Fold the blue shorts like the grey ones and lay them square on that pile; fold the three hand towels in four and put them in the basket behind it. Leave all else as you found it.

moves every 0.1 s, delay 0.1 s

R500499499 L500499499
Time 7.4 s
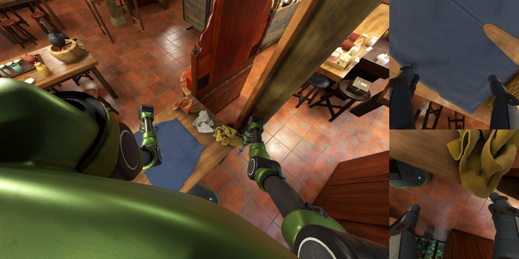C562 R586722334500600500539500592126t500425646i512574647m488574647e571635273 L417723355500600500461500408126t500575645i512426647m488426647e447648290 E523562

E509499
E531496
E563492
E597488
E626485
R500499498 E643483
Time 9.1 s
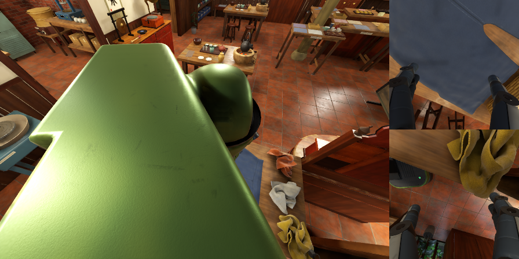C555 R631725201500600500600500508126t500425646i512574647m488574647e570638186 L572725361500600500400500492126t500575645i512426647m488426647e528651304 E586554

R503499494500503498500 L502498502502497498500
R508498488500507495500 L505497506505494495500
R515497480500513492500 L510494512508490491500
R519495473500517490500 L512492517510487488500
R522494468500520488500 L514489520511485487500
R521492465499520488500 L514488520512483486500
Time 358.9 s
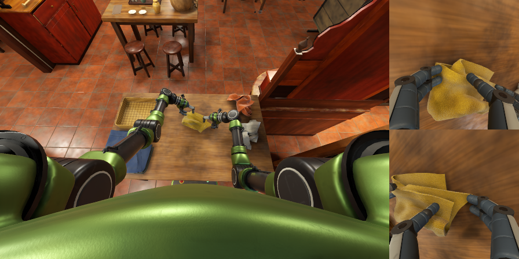C566 R527713356468594513587534465054t500463645i512532646m488537647e557650258 L490712380537593497593463493045t500532646i512469646m488470646e449629304 E500566

R510501494i500504500
R506500495i500501500
Lm500493502
hold
hold
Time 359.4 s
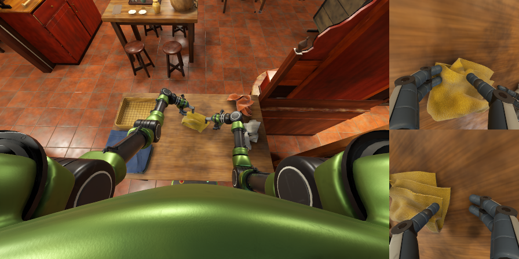C566 R530713354468594513587534465055t500463645i512536646m488535647e557650256 L489712380537593497593463493045t500532646i512469646m488470647e449629304 E500566

R502498499t500498500i500503500m500502500 L500496499t500501500i500498500m500492501
R504495498t500490500i500513500m500512500 L500490499t500510500i500490500m500482500
R508491496t500482500i500524500m500521500 L500481498t500518499i500482500m500470498
R511488495t500480500m500521500 L500474498t500525499i500475500m500461495
R512487494499501499500i500518499m500514500 L504472496501501501500t500519500i500480500m500475497
R511487495498503497500i500505500 L509474496501502504500m500494500
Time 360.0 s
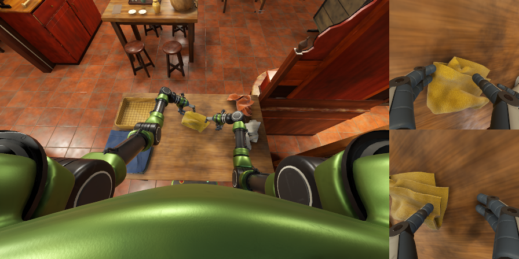C566 R533711353468594513587534465093t500445646i512557647m488555647e557651254 L489706379537593497593463493090t500551645i512450647m488439645e448633299 E500566

R508490496496505494500i500499500 L515481494501503509500m500507502
R506492498495508491500 L519486494502503514500
R504494498494509489500 L522491492502503517500m500506501
R503494499493510488500 L525493492503504519500
R503494498493510488500 L526493491503504519500
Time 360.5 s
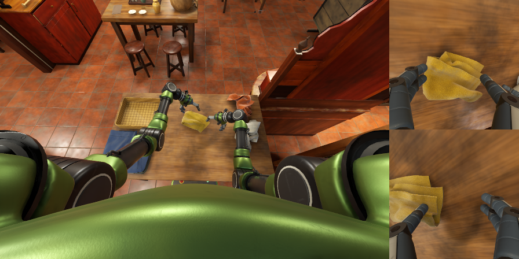C566 R536707352479597509587523456100t500441645i512558647m488558647e557651253 L496700377522598498597478488100t500559646i512442647m488441646e454635295 E500566

R503494499493511488500 L526493491503504519500
R503494499493511487500 L526494491503504519500
R503494499493511488500 L526495492503504519500
R502495499493510488500 L524497492503504518500
R502497499494509490500 L521500492503504516500
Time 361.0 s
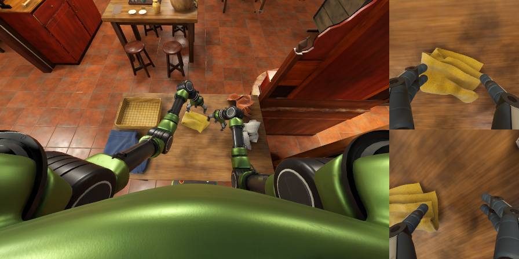C566 R538705352497600500581502441100t500441645i512558647m488558647e556651255 L506698374494600501598506482100t500559646i512442647m488442647e464634295 E500566

R501500499496506493500 L515509494502503511500
R501504499498503496500 L509518496
R500505499 L503521497500500502500
R500505499 L500519498
L500511499
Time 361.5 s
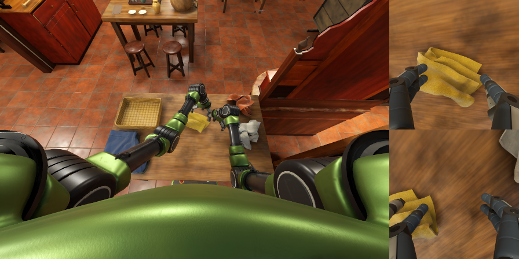C566 R539706351505600495577493436100t500441645i512558647m488558647e555650256 L510703373482598503596519479100t500559646i512442647m488442647e469632296 E500566

L500505499
R499500499
hold
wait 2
R499503499 L497503501
R499506499 L496507502
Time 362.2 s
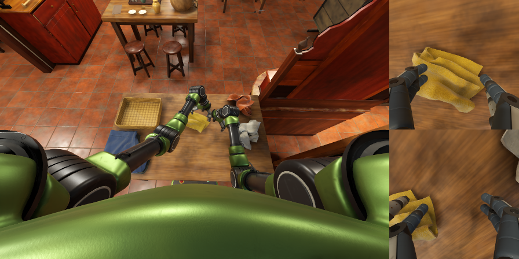C566 R539707352505600496577493436100t500441645i512558647m488558647e555650256 L511705373482598503596518480100t500559646i512442647m488442647e469632296 E500566

R498510500 L494509503
R498511500 L494510504
R497511500 L494510504501500501500
R498509500 L494510504
R498507499 L496507502
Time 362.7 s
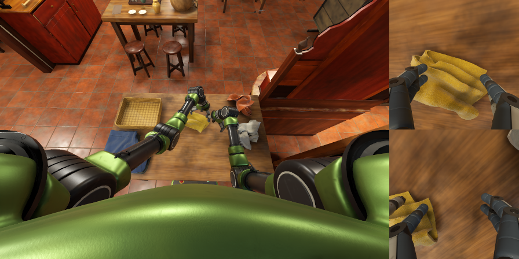C566 R538711352505600495577493436100t500441645i512558647m488558647e555650257 L509709374482598504596519480100t500559646i512442647m488442647e469630298 E500566

R499503499
hold
hold
hold
R500501499 L499501498
R500503499 L499502499
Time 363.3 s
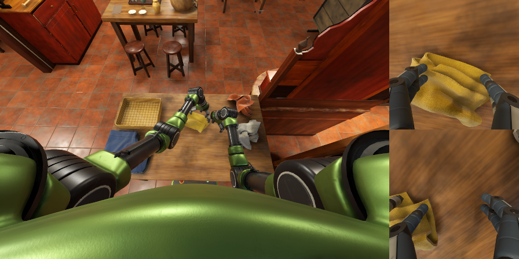C566 R538713352505600496577493436100t500441645i512558647m488558647e555650257 L508711375481598504596519480100t500559646i512442647m488442647e469630299 E500566

R500504499 L499504499
R499504499 L500504499
R499504499 L500504498
R499504499 L500504498
R500504499 L499504498500499499500
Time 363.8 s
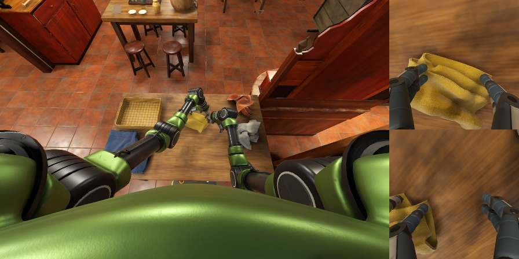C566 R538714352505600495577493436100t500441645i512558647m488558647e555650257 L508713375481598504596519480100t500559646i512442647m488442647e469629300 E500566

R500505499 L499505498
R500499499 L499499499500500500500
Lt500501499
Lt500502499
hold
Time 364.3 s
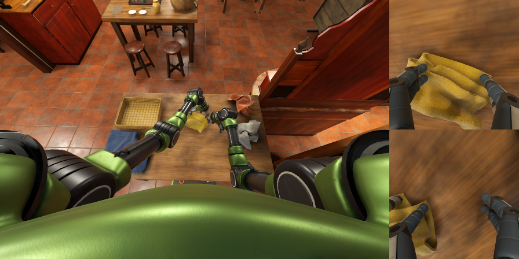C566 R538715352505600496577493436100t500441645i512558647m488558647e555650257 L508713375482598504596519480099t500559645i512442647m488442647e469629300 E500566

hold
Lt500501500
hold
hold
R500501500 L499500499
L499501499
Lt500500501
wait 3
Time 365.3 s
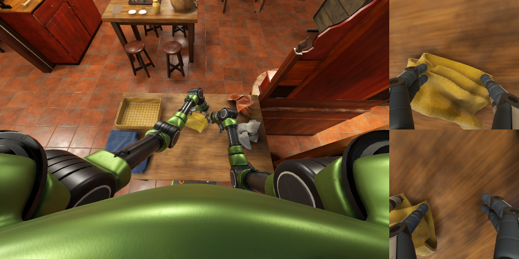C566 R538715352505600496577493436100t500441645i512558647m488558647e555650257 L508713375482598504596519480100t500560646i512442647m488442647e469629300 E500566

hold
R502500497
R507501494
R511501491t500500501
R514501489 L500501498t500499500
R515501488
R515501488t500503501
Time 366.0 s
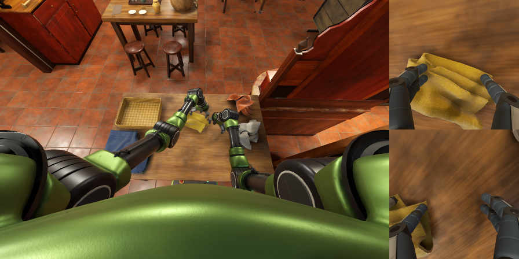C566 R542715350505600496577494436103t500438646i512558647m488558647e556651254 L508713375482598504596518480100t500559646i512442647m488442647e469629300 E500566

R515501488 L499501499
R515501488t500505501 Lt500500499
R516502488t500505500
R516502488t500505500 L499501499
R516501488t500505500 L499501499
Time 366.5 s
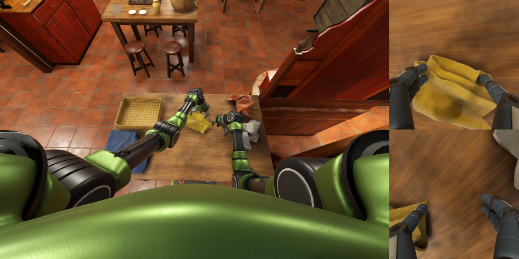C566 R547715346505600496577494436102t500439646i512558647m488558647e556651251 L508713375482598504596518480100t500559645i512442647m488442647e469629301 E500566

R515501488
R515501488t500504501 L499501499t500500501
R515501488
R513501489
hold
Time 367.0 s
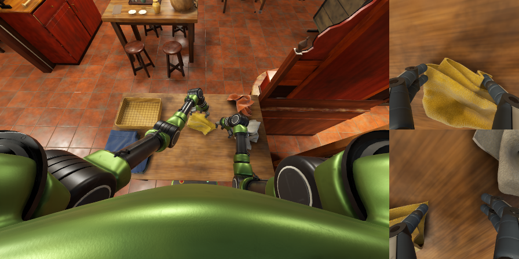C566 R553715342504600496577494436100t500441645i512558647m488558647e556651247 L508713375482598504596518480100t500559645i512442647m488442647e469629301 E500566

hold
hold
hold
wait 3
R500502497
R500502493
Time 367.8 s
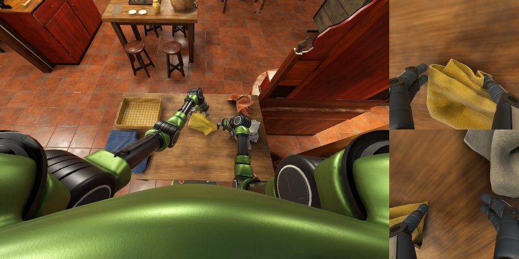C566 R555715340505600496577494436100t500441645i512558647m488558647e556651246 L508713376482598504596518480100t500559645i512442647m488442647e469629301 E500566

R499502488 L499501501
R499501481 L499501502
R498502477 L499501503
R498502474t500502501 L499501503
R497502474499500499500 L499501504
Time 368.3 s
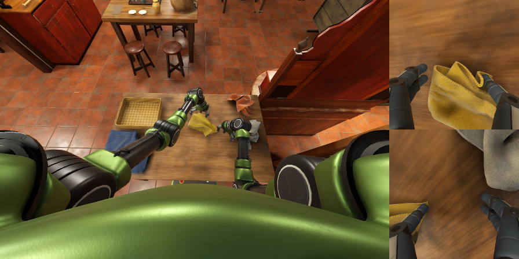C566 R555715334505600497577494436100t500441646i512558647m488558647e555651239 L508713376482598504596518480100t500559645i512442647m488442647e470627302 E500566

R497502474 L499501504
R497502474 L499500504
R498502473t500503500 L499501504
R498502473 L499501504
R498502473 L499501504
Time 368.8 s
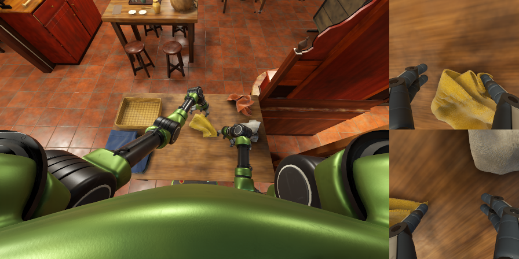C566 R554715324505600497577494436100t500441645i512558647m488558647e554650229 L508713378482598504596518480100t500560645i512442647m488442647e470625305 E500566

R497501474 L499500504
R497502473 L499501504
R497502473 L499501504
R498502473 L499501504
R498502473 L499500504t500499500
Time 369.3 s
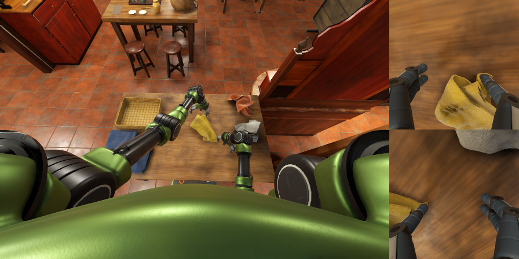C566 R553715314505600497577494436100t500441645i512558647m488558647e552648220 L508713380482598504596518480100t500560645i512442647m488442647e471622307 E500566

R498502473t500502501 L499500504
R498501476 L499501504
R498502479 L499501503t500499501
R498502484 Lt500499501
hold
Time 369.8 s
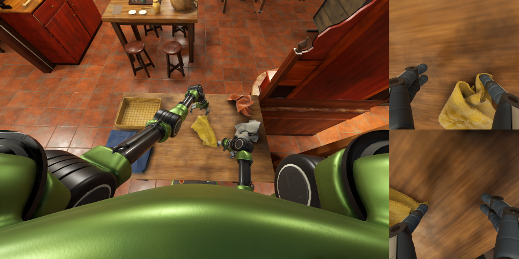C566 R553715306505600497577494436101t500440645i512558647m488558647e551645213 L508713382482598504596518479100t500559645i512442647m488442647e472620310 E500566

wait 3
Lt500499500
hold
R500502497 L500501499t500496500i500505500m500505500
R499502495t500503501 L502500497501502502500
R499501493 L503501496501504502500t500495500i500505500m500505500
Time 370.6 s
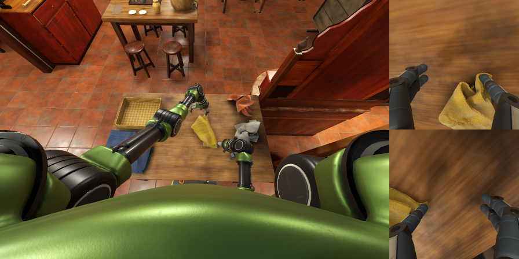C566 R553715304505600497577494436100t500441646i512558647m488558647e551645211 L509713382482598504596518480097t500558646i512444647m488444647e472620310 E500566

R499501492 L504501495501506502500t500495500i500505500m500505500
R499501491 L504501494500507501500t500495500i500505500m500505500
R499502491t500503500 L503501493500508501500t500495500i500505500m500505500
R498502491 L503501492500508501500t500495500i500505500m500505500
R498501492 L503501492500508501500t500495500i500505500m500505500
